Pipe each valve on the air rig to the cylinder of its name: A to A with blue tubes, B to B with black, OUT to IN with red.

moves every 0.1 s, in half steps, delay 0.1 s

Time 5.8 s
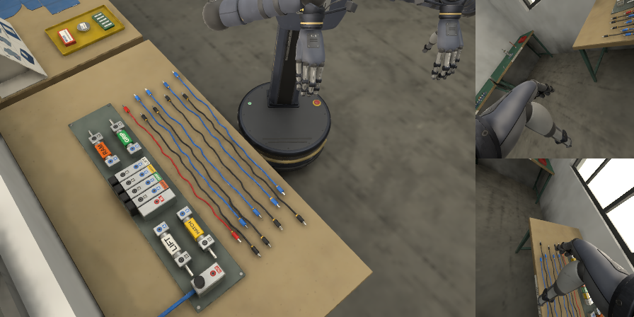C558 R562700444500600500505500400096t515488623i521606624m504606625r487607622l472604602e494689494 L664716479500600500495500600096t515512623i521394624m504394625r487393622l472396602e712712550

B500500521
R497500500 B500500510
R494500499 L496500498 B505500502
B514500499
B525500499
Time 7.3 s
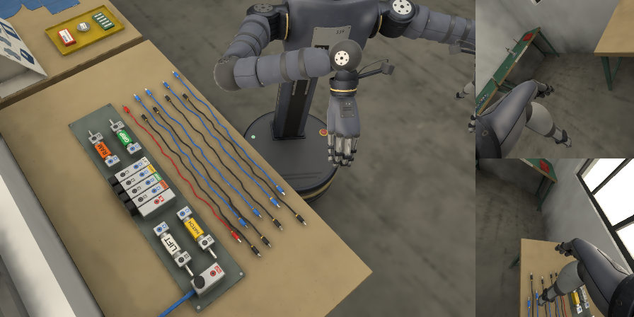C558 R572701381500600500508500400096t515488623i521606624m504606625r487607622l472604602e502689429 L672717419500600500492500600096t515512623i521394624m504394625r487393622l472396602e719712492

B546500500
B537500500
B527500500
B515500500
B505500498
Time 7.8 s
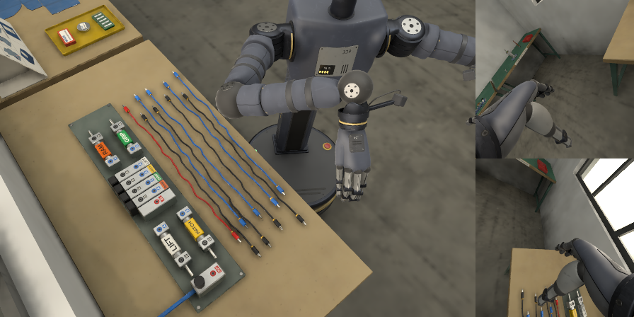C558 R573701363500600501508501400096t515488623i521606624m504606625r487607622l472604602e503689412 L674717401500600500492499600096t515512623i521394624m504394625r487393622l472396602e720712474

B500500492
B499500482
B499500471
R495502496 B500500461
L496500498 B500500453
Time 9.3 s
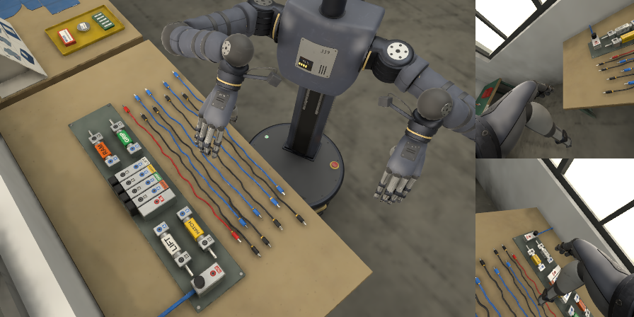C558 R490700397500600500449500414096t515488623i521606624m504606625r487607622l472604602e461689477 L594716370500600500551500586096t515512623i521394624m504394625r487393622l472396602e673712401

B500500425
B500500430
B500500436
B500500443
L503500500 B500500451
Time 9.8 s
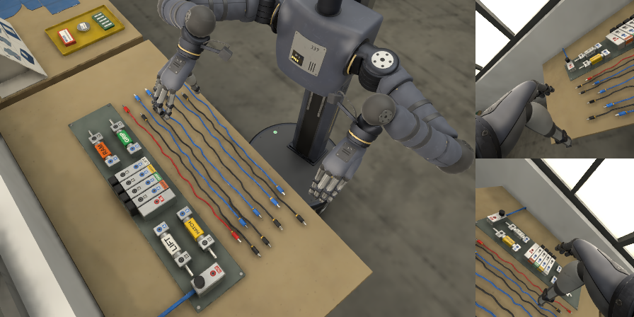C558 R465700424500600500429500430096t515488623i521606624m504606625r487607622l472604602e456689509 L558716372500600500571500571096t515512623i521394624m504394625r488393622l472396602e643712382

B500500460
R503500498 B500500469
B500500479
L503500498 B500500489
R502498499 L504500499
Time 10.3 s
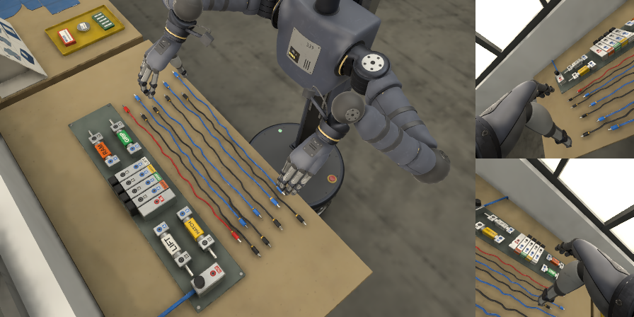C558 R456701437500600500422500437096t515488623i521606624m504606625r487607622l472604602e457689522 L544716375500600500578500563096t515512623i521394624m504394625r488393622l472396602e630712377

hold
R502500499
hold
hold
hold
hold
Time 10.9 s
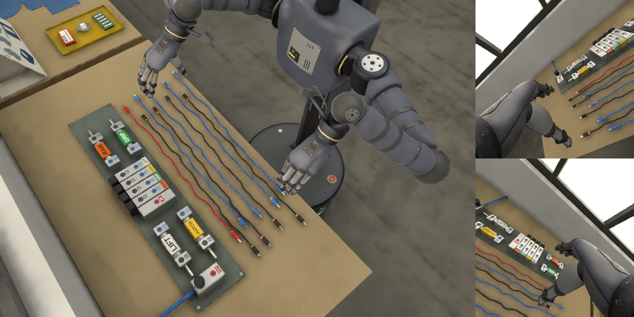C558 R457701437500600500422500437096t515488623i521606624m504606625r487607622l472604602e457689522 L545716375500600500578500563096t515512623i521394624m504394625r487393622l472396602e631712377

R500494500 L500494500
R500480500e500480500 L500480500e500482500
R500464500e500464500 L500464500e503462500
R501454502e500456500 L501456502e500456500
R501458502e500460500 L501458502e500460500
R500468500e498466501 L500468500e503464500
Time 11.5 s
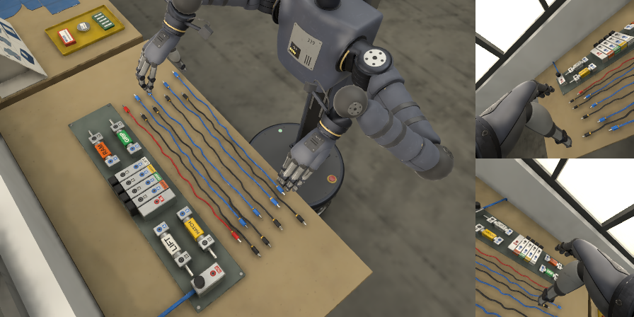C558 R457693437500600500422500437096t515488623i521606624m504606625r487607622l472604602e457681521 L545709375500600500578500563096t515512623i521394624m504394625r487393622l472396602e630703377

hold
R500498500
hold
hold
hold
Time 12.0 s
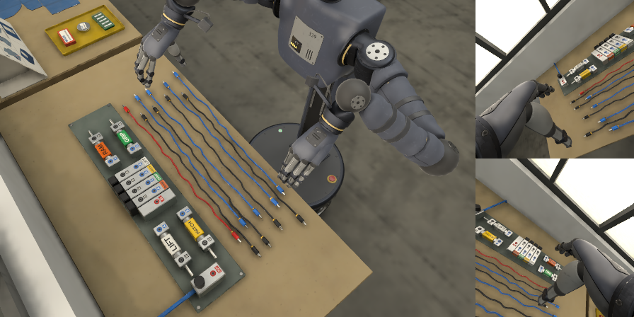C558 R457690436500600500422500437096t515488623i521606624m504606625r487607622l472604602e457679521 L545706375500600500578500563096t515512623i521394624m504394625r487393622l472396602e631701377

hold
Li499500500m500507500r500502500
Li497500500m500533494r500520501l501508504
Li495500500m501555473r501552487l503537506
Li495500500m502551457r502562458l507561486
Lm502528460r502542447l506555457
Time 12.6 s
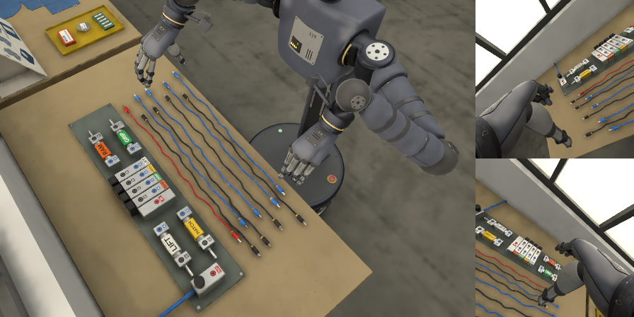C558 R457690436500600500422500437096t515488623i521606624m504606625r487607622l472604602e457679521 L545706375500600500578500563075t515512623i516395624m505448600r488445607l474434607e631701377

Lm501509478r502515460l504527453
Lm501503492r501502486l500504472
Lm500501495r500500498l500499493
Lm500500496r500500497l501499497
hold
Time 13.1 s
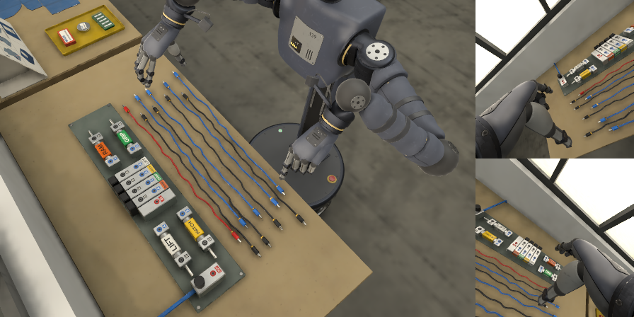C558 R457690436500600500422500437096t515488623i521606624m504606625r487607622l472604602e457679521 L545706375500600500578500563071t515512623i515395624m506457575r490460569l479461562e631701377

Ri499500500m500490500r500497501 Lr500500498
Ri497500500m500466493r500476499l501488505 Lr500500499
Ri495500500m501445471r501442481l505457504
Ri495500500m502451457r502440455l507437481
Rm502473461r502462451l505450456
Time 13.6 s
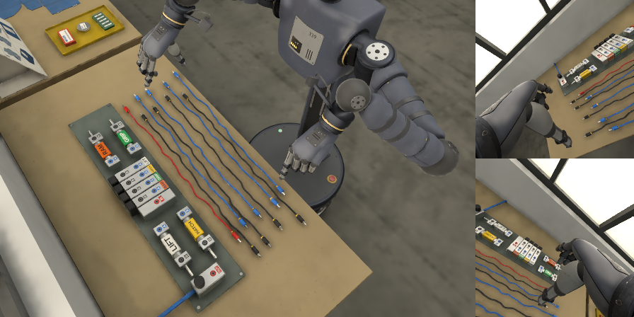C558 R457690436500600500422500437075t515488623i517605624m505552599r488551603l476561605e457679521 L545706375500600500578500563071t515512623i515395624m506457575r490460566l479461559e631701377

Rm501492479r501489467l503477458
Rm501498493r501499488l501498477
Rm500499495l500501491
Rm500500496r501500498l500501496
Rr500500498l500501497
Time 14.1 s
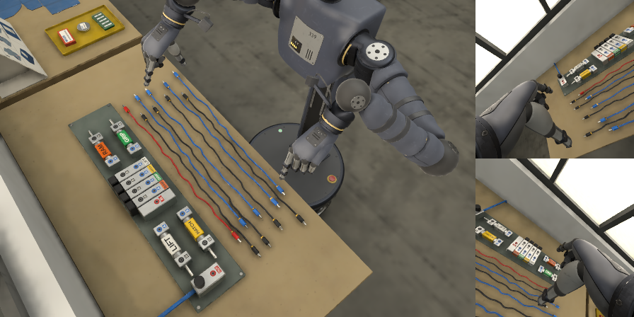C558 R457690436500600500422500437072t515488623i515605624m506543575r490540570l478539561e457679521 L545706375500600500578500563071t515512623i515395624m506457575r490460566l479461559e631701377

Rr500500496
hold
Rr500500498
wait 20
R502504499499500498500
R507508495495500493500
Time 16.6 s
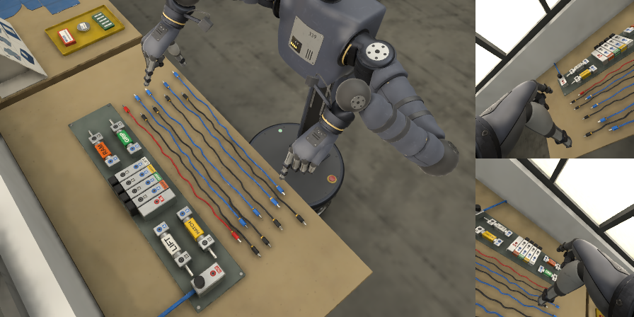C558 R457690436500600500422500437072t515488623i515605624m506544574r490540566l479539560e457679521 L545706375500600500578500563071t515512623i515395624m506457575r490460566l479461559e631701377

R513512491492498489500e497504507
R520518486490498485500e496502512
R526520484486498480500e495508513
R533524481484500474500e494514512
R541528478483500468500e493516515
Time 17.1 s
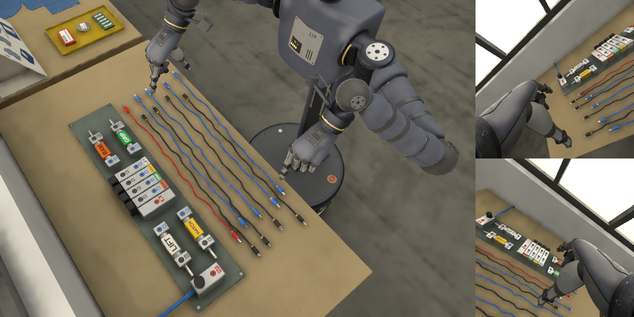C558 R462694433514599491423505436072t515488623i515605624m506544574r490540566l479539560e456681524 L545706375500600500578500563071t515512623i515395624m506457575r490460566l479461559e631701377

R548528478481502462500e492516520
R557526480479504453500e492518523
R565522481479506446500e492520523
R569516483480508441500e493518525
R572508484480510433500e492520527
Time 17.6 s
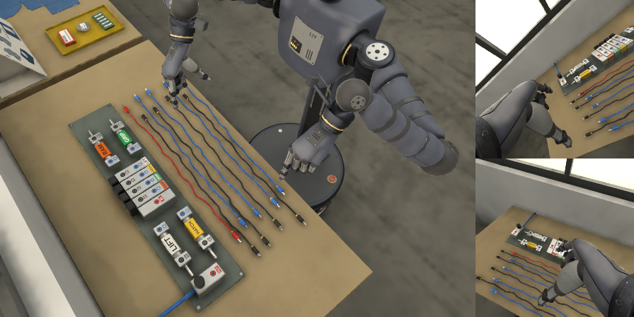C558 R479700426550582473427524436072t515488623i515605624m506544574r490540566l479539560e454685529 L545706375500600500578500563071t515512623i515395624m506457575r490460566l479461559e631701377

R571498487483514427500e494516526
R571488489485518420500e494518529
R567478492488522413500e495514528
R559468493493524407500e495516528
R544460493499526401500e495516528
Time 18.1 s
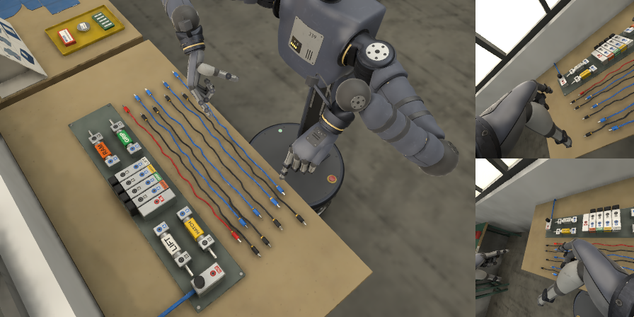C558 R499696422585526453448562441072t515488623i515605624m506544574r490540566l479539560e453690536 L545706375500600500578500563071t515512623i515395624m506457575r490460566l479461559e631701377

R528458495502528396500e497514527
R509458496506532393500e498508528
R490462497509534388500e500506527
R473470497513534386500e498508526
R456484497516534384500e499510523
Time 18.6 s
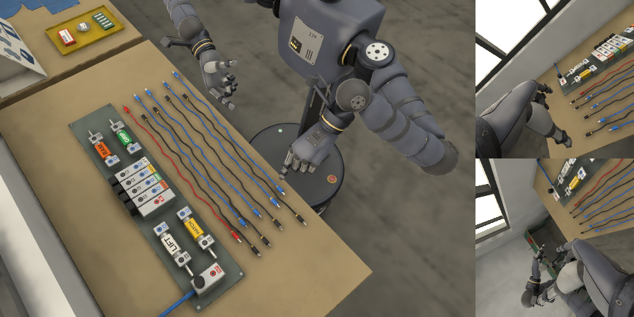C558 R501682420555454430511587452072t515488623i515605624m506544574r490540566l479539560e452692543 L545706375500600500578500563071t515512623i515395624m506457575r490460566l479461559e631701377

R441498500518536382500
R429518503519540384500
R424532510517542385500e501498519
R421552516517544388500e502498513
R422566528513546390500e502498516
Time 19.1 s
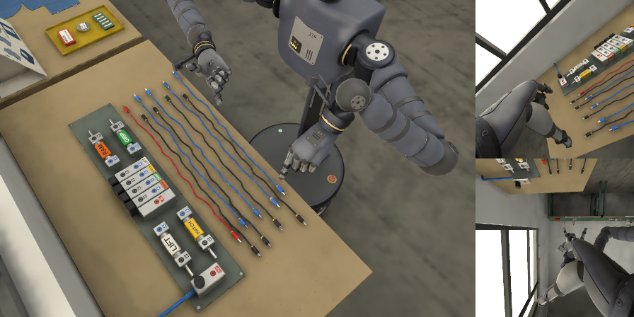C558 R480686420469453417571546447072t515488623i515605624m506544574r490540566l479539560e452692548 L545706375500600500578500563072t515512623i515395624m506457575r490460566l479461559e631701377

R424578539512550396500e502496516
R432588550511554401500e502494510
R441596561509556408500e502494510
R449598573507560417500e502492510
R457596582507562424500e503492508
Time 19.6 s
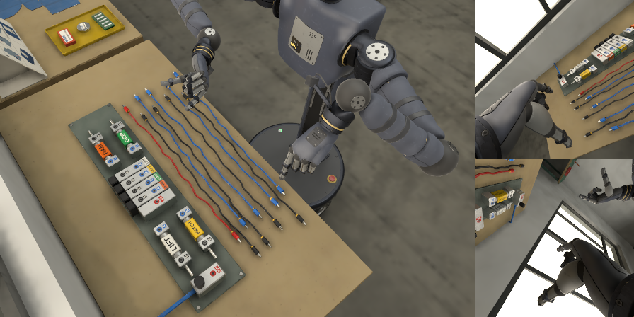C558 R460711434418517446554490416072t515488623i515605624m506544574r490540566l479539560e453691553 L545706375500600500578500563072t515512623i515395624m506457575r490460566l479461559e631701377

R467592589507562434500e503492508
R475586596507564444500e501492509
R485578601505564452500e502494506
R493566601506562459500e502494506
R497556597507558468500e500494507
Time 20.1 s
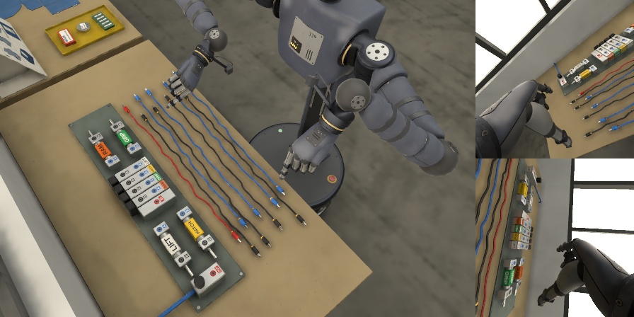C558 R453736461423564495490481402072t515488623i515605624m506544574r490540566l479539560e453689556 L545706375500600500578500563072t515512623i515395624m506457575r490460566l479461559e631701377

R500548593507554475500e500496507
R503538588508550480500e502498503
R506528581507546485500e501496504
R507520573508540490500e501494504
R508514563507534495500e500496500
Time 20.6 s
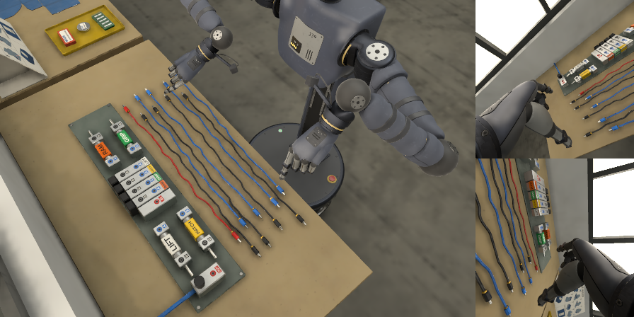C558 R455748487444577530445493417072t515488623i515605624m506544574r490540566l479539560e454689558 L545706375500600500578500563072t515512623i515395624m506457575r490460566l479461559e631701377

R507510551506528498500e501496494
R506506540506522498500e501498494
R505504528504516499500
R504502519502510499500
R502502510502504499500
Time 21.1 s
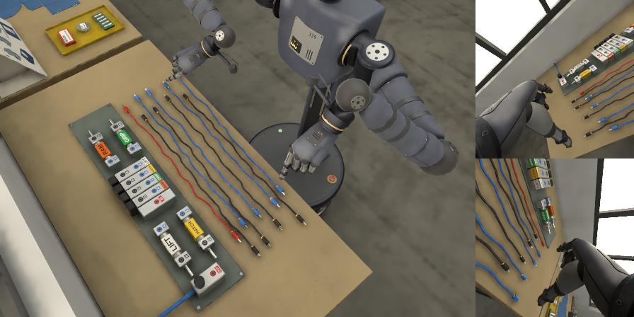C558 R457750499454577545428497430072t515488623i515605624m506544574r490540566l479539560e454689559 L545706375500600500578500563072t515512623i515395624m506457575r490460566l479461559e631701377

hold
R500500500
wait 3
Rt500501500i500498501 L501502502t500499500i500502501
R500504500t500509502i500485502 L504518502495500496500t500491502i500515502
R500512500t500512501i500483501 L506540501490502492500t500488501i500517501
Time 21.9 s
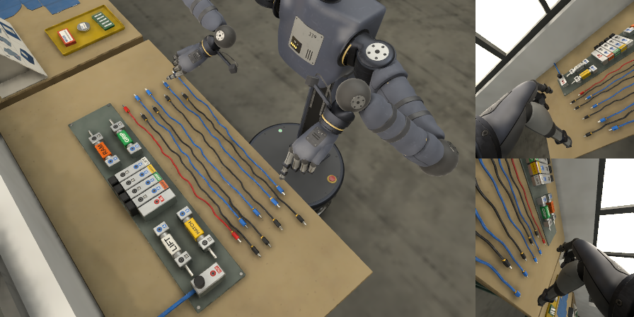C558 R457750500454577545428498431070t515489623i515604624m506544574r490540566l479539560e454689559 L545706375500600500578500563070t515511623i515396624m506457575r490460566l479461559e631701377

R500522500t500515501 L510572503482502488500t500485501
R500530500t500511500i500490500 L515596504476504483500t500489500i500510500
R500534500t500511500i500487500e498514487 L518606505472504481500t500489500i500513500
R500532500t500512500i500487500e498510487 L518606505472504481500t500488500i500513500
R500530500t500511500i500488500 L515600504476504483500t500489500i500512500
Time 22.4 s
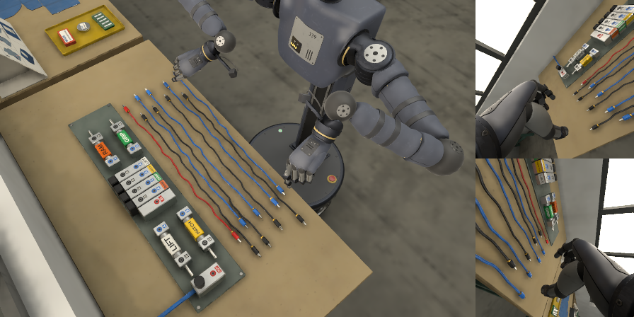C558 R457757500454576546428498431039t515508625i515580625m506544574r490540566l479539560e453692556 L549728375514597480579502561038t515492625i515420625m506457575r490460566l479461559e637705380

R500528500t500510500i500488500 L515594504477504484500t500490500i500512500
R500526500t500509500i500488500 L512586504477504484500t500491500i500512500
R500526500t500509500i500495500 L512580504480502485500t500491500i500505500
R500522500t500511500i500496500 L511572502481502487500t500489500i500504500
R500520500t500503499i500495499 L511566502482502488500t500497499i500505499
